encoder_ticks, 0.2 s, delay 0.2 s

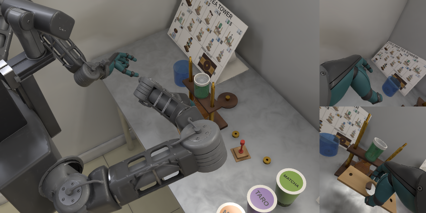R joints 103 30 -114 113 -122 83 -67, 519 -94 945, 0 -1 -100, 91 -41 0, 51, tips 15 14 124, 24 79 125, 6 79 125, -11 42 56. L joints 124 40 -147 134 19 -72 -166, 536 172 997, 66 -47 -58, -58 -81 0, 47, tips 15 -4 124, 16 -89 126, 6 -44 74, -10 -40 66. Torso joints 330. Base. Camera -23 -696 2010, 38 50 -78, 73 -68 -8
3223,2384,752,3333,664,2987,1287,51,15,14,124,24,79,125,6,79,125,-11,42,56,3461,2498,380,3568,2262,1234,163,47,15,-4,124,16,-89,126,6,-44,74,-10,-40,66,330,0,0,2048

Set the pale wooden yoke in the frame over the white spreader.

3317,2396,824,3284,782,3011,1152,36,16,36,120,23,68,124,6,69,123,-10,43,55,3460,2497,380,3567,2262,1234,163,47,15,-4,124,15,-89,126,6,-44,74,-10,-41,65,331,0,0,2048
